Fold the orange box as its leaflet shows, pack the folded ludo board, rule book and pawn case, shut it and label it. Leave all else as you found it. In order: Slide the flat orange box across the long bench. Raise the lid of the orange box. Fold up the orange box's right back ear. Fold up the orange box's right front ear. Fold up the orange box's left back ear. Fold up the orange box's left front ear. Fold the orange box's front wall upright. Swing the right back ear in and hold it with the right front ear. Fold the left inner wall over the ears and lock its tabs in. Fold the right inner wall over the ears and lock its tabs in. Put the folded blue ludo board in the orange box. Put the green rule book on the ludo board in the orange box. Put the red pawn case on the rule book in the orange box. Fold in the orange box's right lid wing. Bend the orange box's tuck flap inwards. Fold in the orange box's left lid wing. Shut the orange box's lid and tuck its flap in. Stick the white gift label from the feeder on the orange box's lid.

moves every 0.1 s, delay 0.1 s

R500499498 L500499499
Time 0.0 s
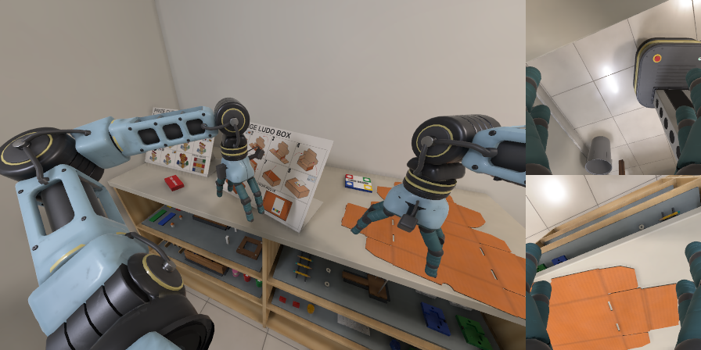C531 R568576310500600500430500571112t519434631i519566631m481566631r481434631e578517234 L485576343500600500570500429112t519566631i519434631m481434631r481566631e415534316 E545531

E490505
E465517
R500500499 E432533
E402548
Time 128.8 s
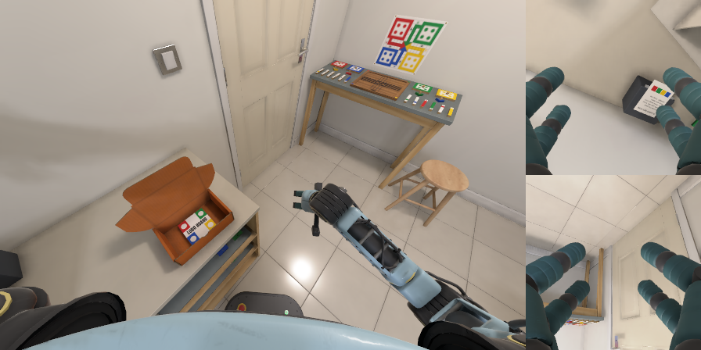C551 R541630326507585552401500512044t519470631i519530631m481530631r481470631e591610250 L346578286500600500472500404078t519548631i519453631m481453631r481548631e383524219 E504552

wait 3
B499501500
B495503499
L501499498 B490505496
B485508494
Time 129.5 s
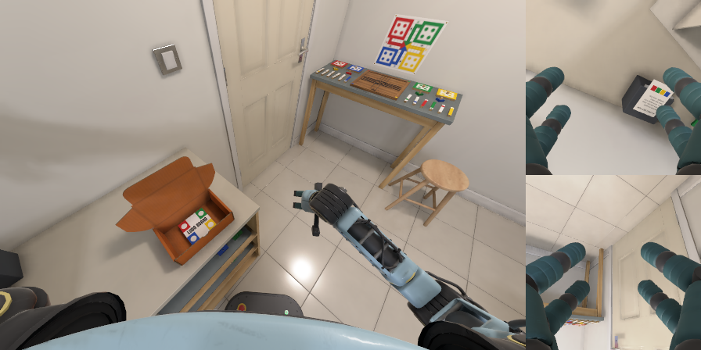C552 R541630326507585552401500512044t519470631i519530631m481530631r481470631e590610248 L345578285499600500472500404078t519548631i519453631m481453631r481548631e383524217 E504552

B480511492
B475513490
B470516488
B465518487
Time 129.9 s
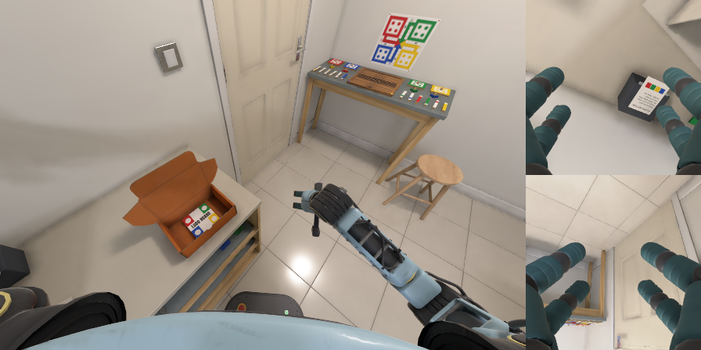C551 R541630326507585552401500512044t519470631i519530631m481530631r481470631e590610247 L346578285500600500472500404078t519548631i519453631m481453631r481548631e382524217 E504552

B461521485
B458523483
B454525481
B450527480
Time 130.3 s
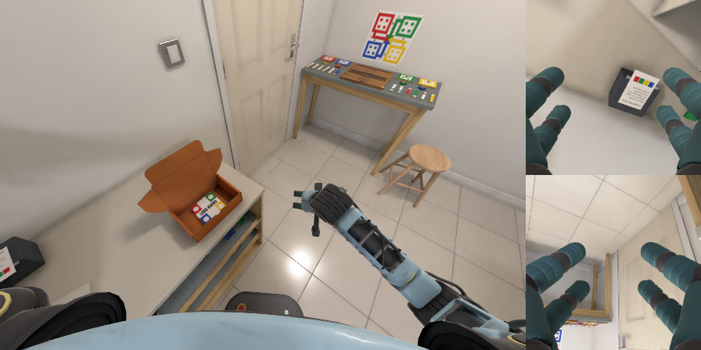C551 R541630326507585552401500512044t519470631i519530631m481530631r481470631e589610246 L346578285500600500472500404078t519548631i519453631m481453631r481548631e382524217 E504552

B447529479
B445530478
B442532477
B440533476
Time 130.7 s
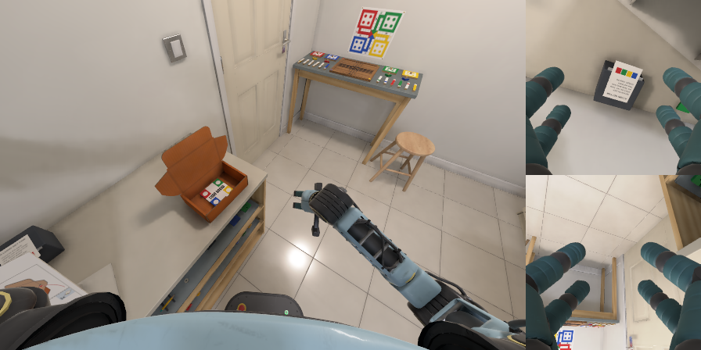C551 R541630326507585552401500512044t519470631i519530631m481530631r481470631e589610246 L346578285500600500472500404078t519548631i519453631m481453631r481548631e381524216 E504552

B438534476
B437534475
B437535475
B436535474
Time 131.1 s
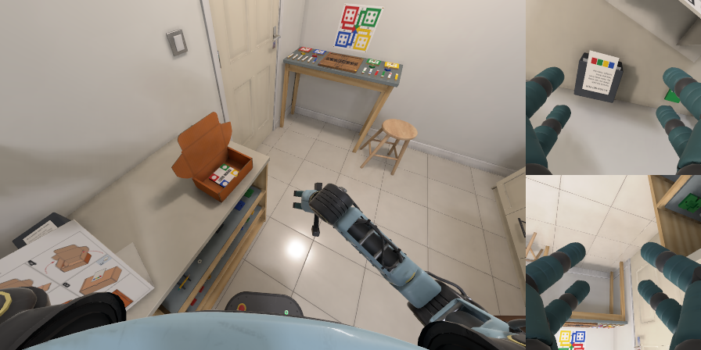C551 R541630326507585552401500512044t519470631i519530631m481530631r481470631e589610246 L346578285500600500472500404078t519548631i519453631m481453631r481548631e381524217 E504552

B436535474
B436535475
B437535476
B439534475
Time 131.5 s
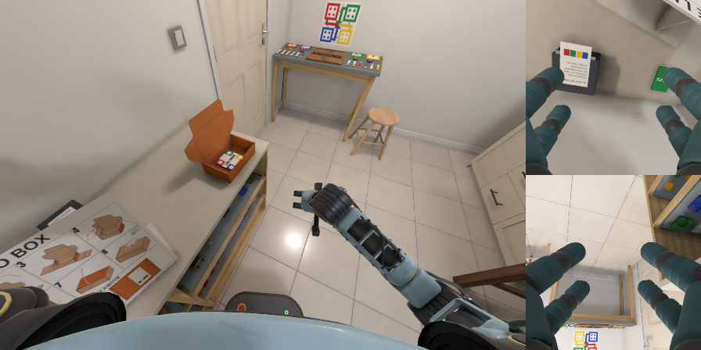C551 R541630326507585552401500512044t519470631i519530631m481530631r481470631e589610246 L346578286500600500472500404078t519548631i519453631m481453631r481548631e381524217 E504552

B441533476
B442532477
B444530478
B447528479
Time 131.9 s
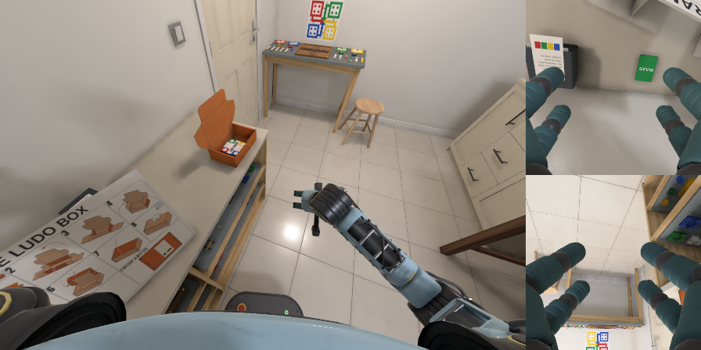C551 R541630326507585552401500512044t519470631i519530631m481530631r481470631e590610246 L346578285500600500472500404078t519548631i519453631m481453631r481548631e382524217 E504552

B451527480
B454525482
B458523483
B461521485
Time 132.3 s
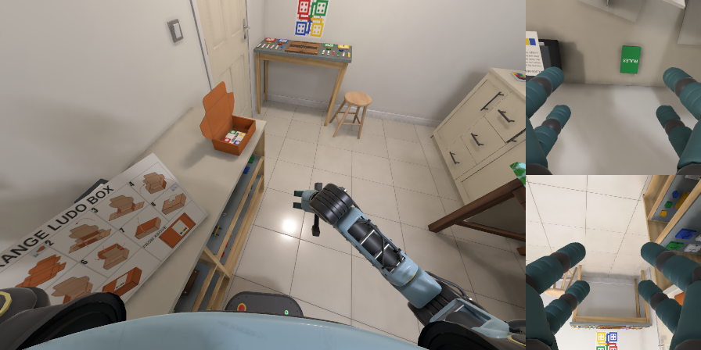C551 R541630326507585552401501512044t519470631i519530631m481530631r481470631e590610248 L346578286500600500472500404078t519548631i519453631m481453631r481548631e382524218 E504552

B466519486
B470516488
B475513490
B480510492
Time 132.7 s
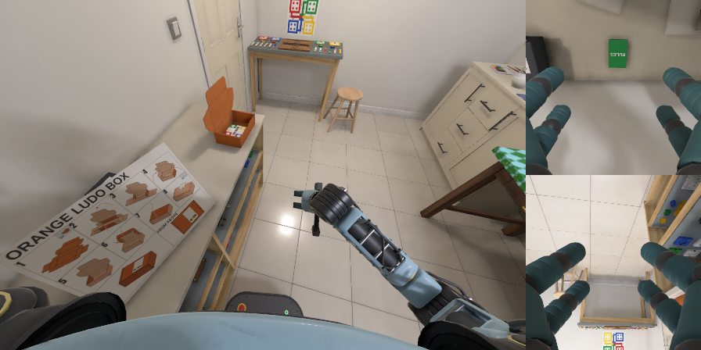C551 R541630326507585553401501512044t519470631i519530631m481530631r481470631e591610249 L346578286500600500472500404078t519548631i519453631m481453631r481548631e383524218 E504552

B485508494
B490505496
hold
hold
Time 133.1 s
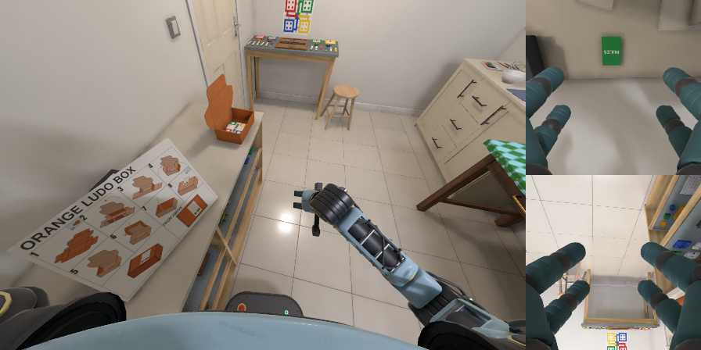C551 R541630326507585553401501512044t519470631i519530631m481530631r481470631e592610250 L346578286500600500472500404078t519548631i519453631m481453631r481548631e384524219 E504552

hold
hold
hold
hold
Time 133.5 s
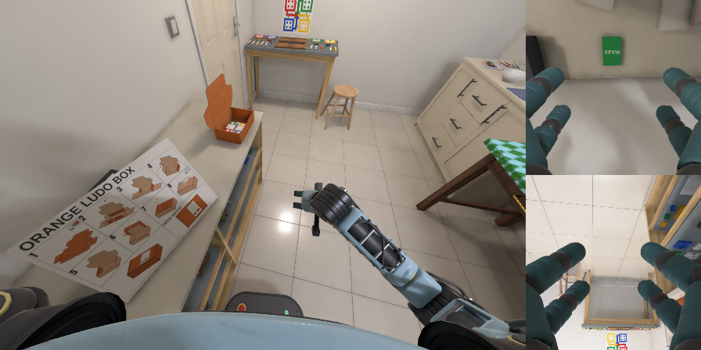C551 R541630326507585552401500512044t519470631i519530631m481530631r481470631e591610250 L346578285500600500472500404078t519548631i519453631m481453631r481548631e383524218 E504552

hold
hold
hold
L493517502
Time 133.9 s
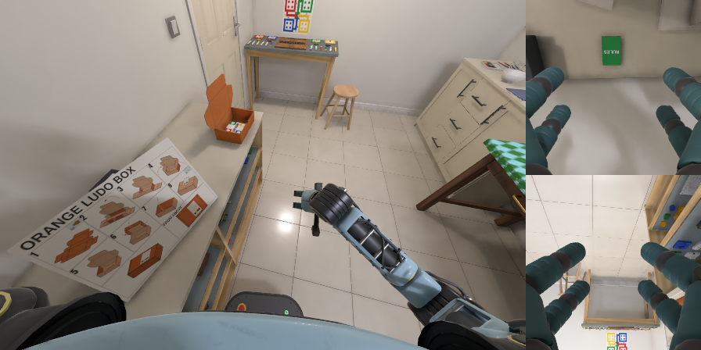C551 R541630326507585552401500512044t519470631i519530631m481530631r481470631e591610250 L346578285500600500472500404078t519548631i519453631m481453631r481548631e384524219 E504552

L485536504
L479550506500499500500
L478554507
L479555507
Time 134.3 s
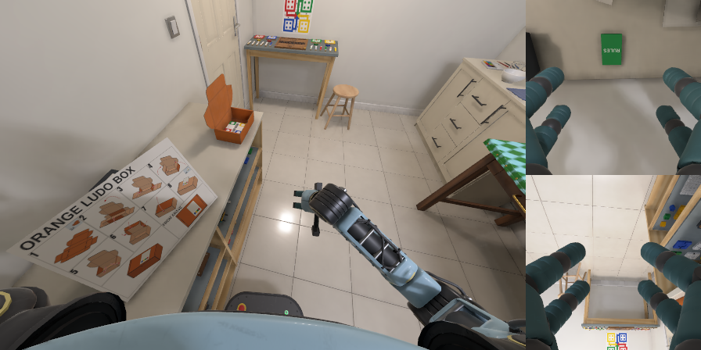C551 R541630326507585552401500512044t519470631i519530631m481530631r481470631e591610250 L340590287500600500473500404078t519548631i519453631m481453631r481548631e380529223 E504552

L481555506
L484556505500499501500
L487557503
L492558502
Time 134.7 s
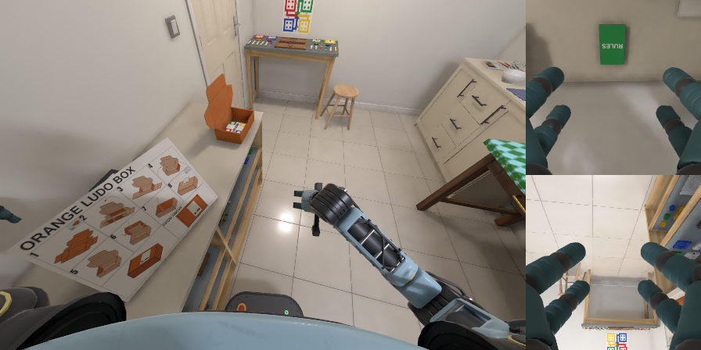C551 R541630326507585552401500512044t519470631i519530631m481530631r481470631e591610250 L334610290501600499474500404078t519548631i519453631m481453631r481548631e376536231 E504552

L496559500
L499559500501500501500
L501559499
L501559499
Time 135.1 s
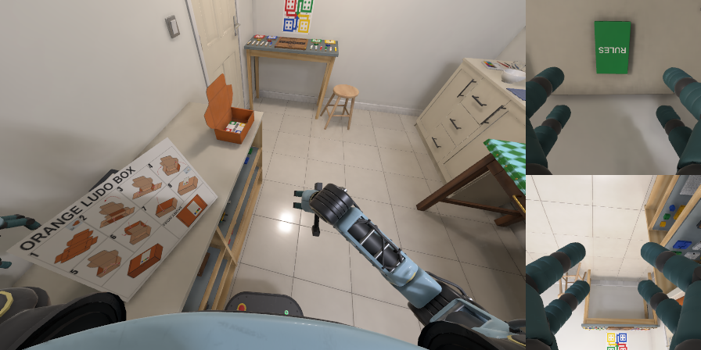C551 R541630326507585552401500512044t519470631i519530631m481530631r481470631e591610250 L332631290501600500474500403078t519548631i519453631m481453631r481548631e374543237 E504552

L501555499
L501538499
L501519498
L501505498
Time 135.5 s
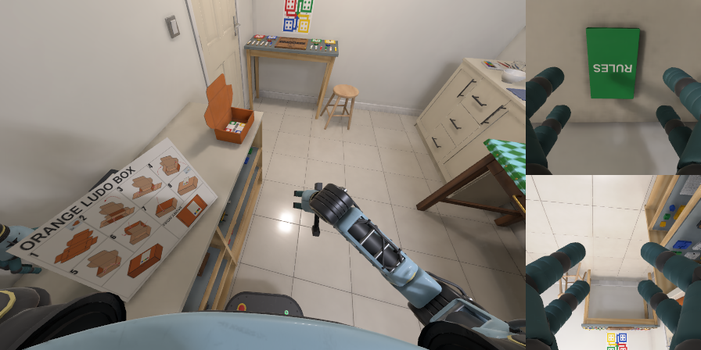C551 R541630326507585552401500512044t519470631i519530631m481530631r481470631e591610250 L332648290500600500474500403078t519548631i519453631m481453631r481548631e374549243 E504552

hold
hold
hold
hold
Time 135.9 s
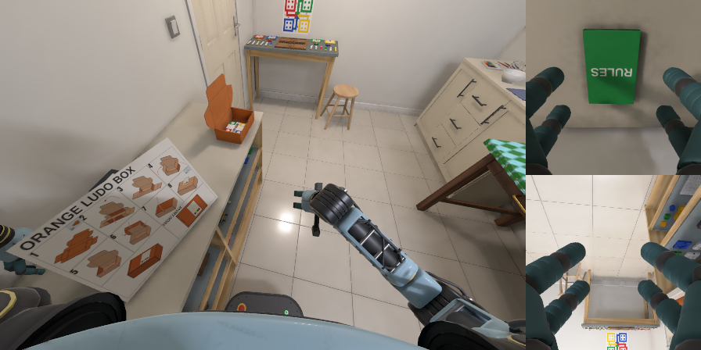C551 R541630326507585552401501512044t519470631i519530631m481530631r481470631e591610250 L332648290500600500474500403078t519548631i519453631m481453631r481548631e374549243 E504552

L501499500
L502499500
hold
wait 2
L501511500t500496500i500506500m500505500r500496500
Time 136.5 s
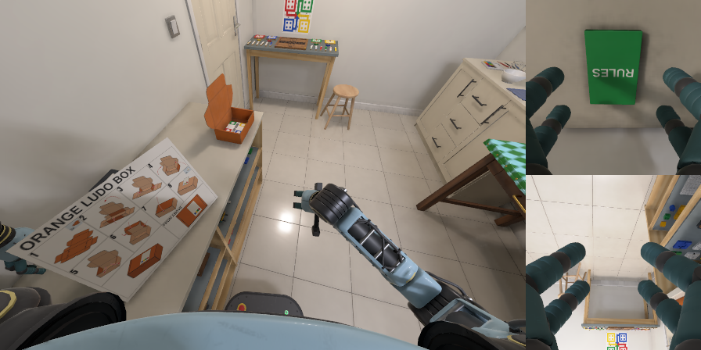C551 R541630326507585552401500512044t519470631i519530631m481530631r481470631e591610250 L332649290500600500474500403078t519548631i519453631m481453631r481548631e374549243 E504552

L502523501
L502528500t500496500
L501524500t499500500i500501500m500501500r500501500
L501514499t500495500i500508500m500508500r500493500
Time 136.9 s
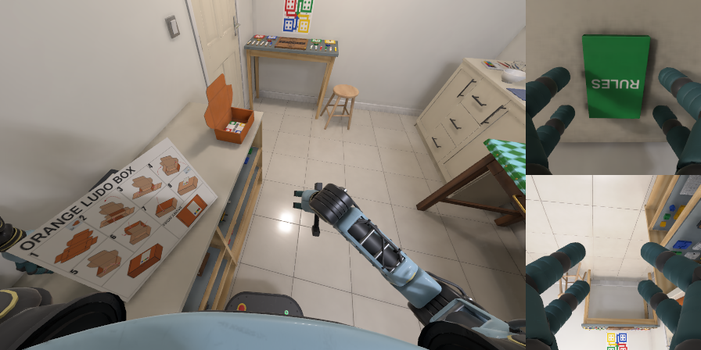C551 R541630326507585552401501512044t519470631i519530631m481530631r481470631e591610250 L333657291500600500474500403069t519544631i519458631m481457631r481545631e374553248 E504552

Lt500498500i500501500m500501500r500497500
Lt500495500i500507500m500508500r500493500
Lt500501500i500497500m500498500r500500499
Lt500501500r500501500
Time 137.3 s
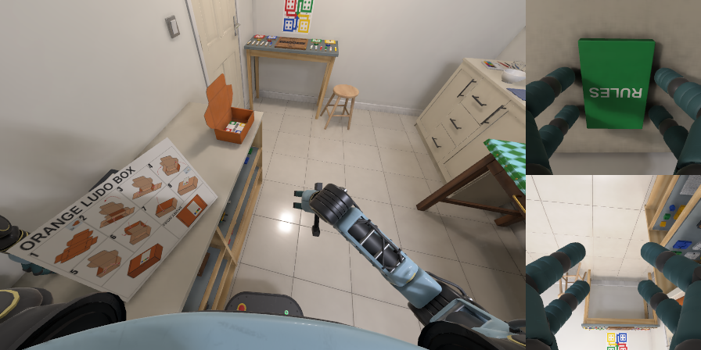C551 R541630326507585552401500512044t519470631i519530631m481530631r481470631e591610250 L333658291500600500474500403061t519540631i519462631m481462631r481540631e374554248 E504552

Lr500502500
Lt500495500i500505500m500505500r500495500
Lt500495500i500505500m500505500r500495500
Li500505500m500505500
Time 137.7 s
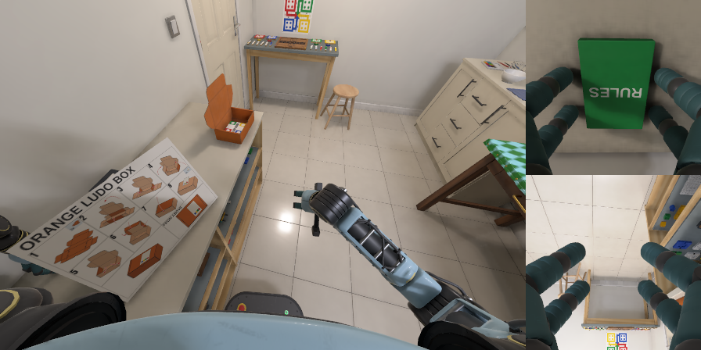C551 R541630326507585552401500512044t519470631i519530631m481530631r481470631e591610250 L333658291500600500474500403059t519538631i519462631m481463631r481538631e374554248 E504552

Lt500495500i500505500m500505500r500495500
Lt500495500i500505500m500505500r500495500
Lt500495500i500505500m500505500r500495500
Lt500498500i500503500m500503500r500497500
Lt500494499i500509499m500509499r500491499
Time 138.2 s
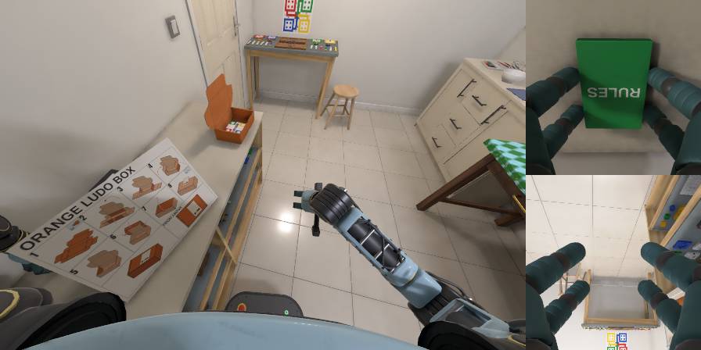C551 R541630326507585552401500512044t519470631i519530631m481530631r481470631e591610250 L333658291500600500474500403050t519533631i519467631m481467631r481533631e374554248 E504552

Lt500490498i500516497m500516497r500484497
Lt500489497i500518496m500518496r500482496
L501491499t500489498
L501475499t500490498
L502457499
L504443499
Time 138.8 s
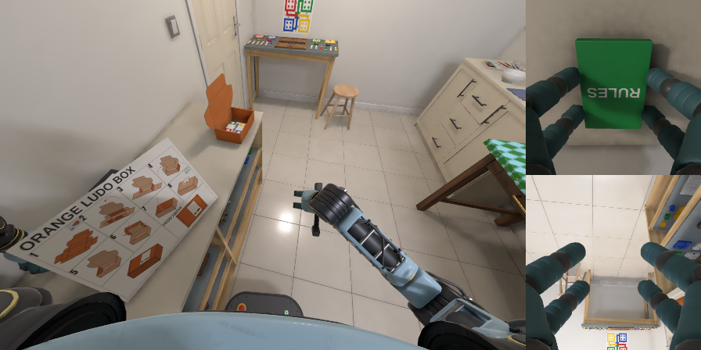C551 R541630326507585552401501512044t519470631i519530631m481530631r481470631e591610250 L333652291500600500474500403049t519533631i519467631m481467631r481533631e374550245 E504552

L506435499
L506432500500501500500
L506432500
L506432500
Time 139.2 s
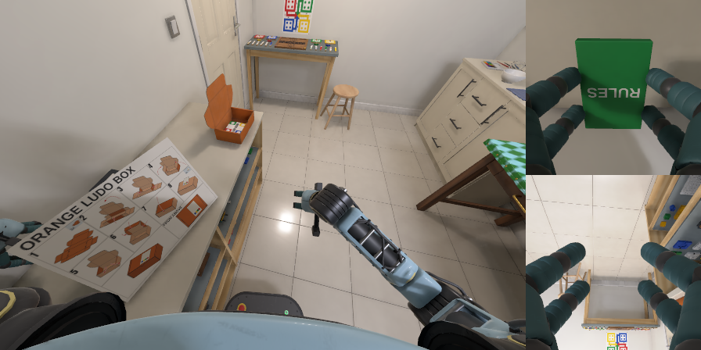C551 R541630326507585552401501512044t519470631i519530631m481530631r481470631e591610250 L334629291499600500473500404049t519533631i519467631m481467631r481533631e375540235 E504552

L508432502500501500500
L511433505501502500500
L515435511501504501500
L520438518502505503500
